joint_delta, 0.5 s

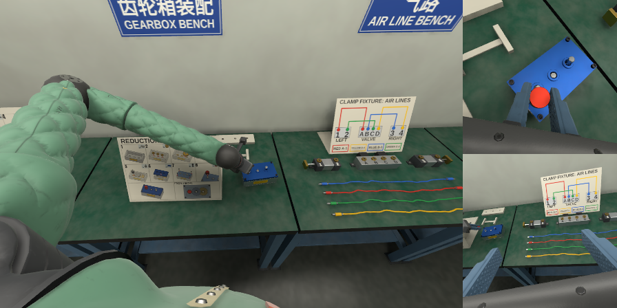R joints -14 47 68 135 -81 92 -10, 421 -583 1373, 77 40 -50, 46 -89 1, 110. L joints 83 46 -117 124 -155 53 79, 665 98 941, 55 -28 -79, -45 -89 0, 25. Torso joints 834. Base. Head 16 47. Camera 136 19 1592, 65 19 -73, 28 -96 0

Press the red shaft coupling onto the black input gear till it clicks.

L491490503482498494499476 B500500500 E500500
